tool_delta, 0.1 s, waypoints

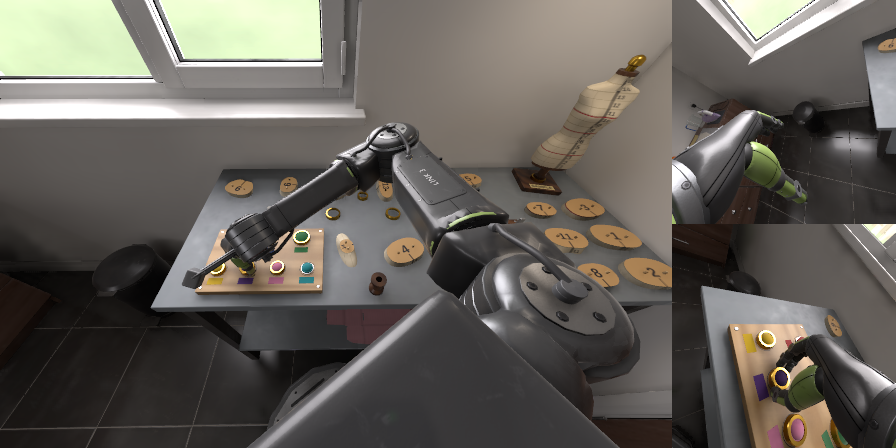R -221 486 281, 0 100 -1, -72 0 70, 29, tips 16 24 124, 24 68 126, 6 69 125, -10 42 56, -22 42 51. L -572 161 13, 0 100 0, 57 0 -82, 96, tips 15 12 123, 21 -106 124, 4 -106 125, -13 -107 122, -28 -104 102. Base. Head -35 49. Camera 522, 0 76 65, 100 0 0

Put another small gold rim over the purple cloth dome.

R500500501500500500486t500504499i499497500m500497499r500499501l501500500 L500500500500500500500 B500500500 E502500
